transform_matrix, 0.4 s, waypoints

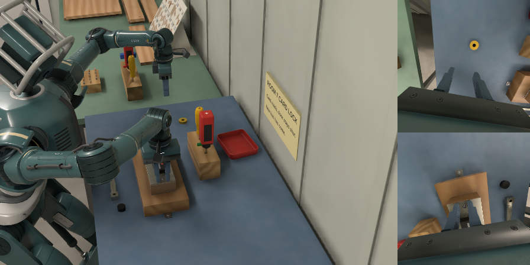R 422 -74 939, 0 0 -100, -96 -28 0, 19. L 384 408 976, 0 1 -100, 15 -99 -1, 44. Base. Camera 621 -1318 1932, -6 83 -55, 100 5 -2
right matrix: 0.279 -0.960 -0.002 0.422 -0.960 -0.279 0.001 -0.074 -0.002 0.001 -1.000 0.939; gripper: 0.019
left matrix: 0.988 0.153 -0.004 0.384 0.153 -0.988 0.008 0.408 -0.003 -0.009 -1.000 0.976; gripper: 0.044
base: 0.000 0.000 0.000

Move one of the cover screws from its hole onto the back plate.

right matrix: 0.288 -0.958 0.001 0.421 -0.958 -0.288 0.010 -0.074 -0.009 -0.004 -1.000 0.939; gripper: 0.013
left matrix: 0.988 0.153 -0.004 0.383 0.154 -0.988 0.008 0.408 -0.003 -0.009 -1.000 0.977; gripper: 0.045
base: -0.001 0.000 0.000
